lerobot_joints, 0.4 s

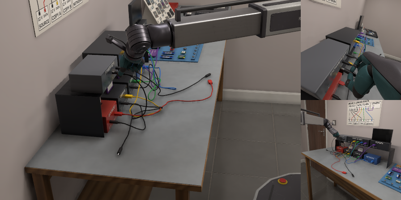R joints -41 89 278 -43 -88 130, 746 413 206, 43 11 -90, 20 -98 -3, 0, tips 18 38 104, 19 56 104, 7 32 69, -8 28 63, -17 31 56. Torso joints 697. Base. Camera 95 1558 777, 38 -80 -46, -91 -41 -4
{"j1.pos": -40.7, "j2.pos": 89.0, "j3.pos": 278.5, "j4.pos": -42.8, "j5.pos": -87.7, "j6.pos": 129.9, "grip.pos": 0, "thumb_x.pos": 17.9, "thumb_y.pos": 37.7, "thumb_z.pos": 104.5, "index_x.pos": 19.1, "index_y.pos": 56.5, "index_z.pos": 103.6, "middle_x.pos": 6.9, "middle_y.pos": 31.9, "middle_z.pos": 69.4, "ring_x.pos": -7.9, "ring_y.pos": 28.3, "ring_z.pos": 63.3, "little_x.pos": -17.1, "little_y.pos": 31.1, "little_z.pos": 56.0, "t1.pos": 696.6, "forward.pos": 0.0, "left.pos": 0.0, "turn_left.pos": 0.0}

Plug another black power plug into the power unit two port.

{"j1.pos": -40.4, "j2.pos": 87.4, "j3.pos": 283.7, "j4.pos": -42.9, "j5.pos": -86.6, "j6.pos": 131.0, "grip.pos": 0, "thumb_x.pos": 19.2, "thumb_y.pos": 48.6, "thumb_z.pos": 96.5, "index_x.pos": 20.5, "index_y.pos": 49.3, "index_z.pos": 100.3, "middle_x.pos": 6.8, "middle_y.pos": 31.9, "middle_z.pos": 69.3, "ring_x.pos": -7.9, "ring_y.pos": 29.3, "ring_z.pos": 62.4, "little_x.pos": -16.9, "little_y.pos": 31.5, "little_z.pos": 56.0, "t1.pos": 696.6, "forward.pos": 0.0, "left.pos": 0.0, "turn_left.pos": 0.0}
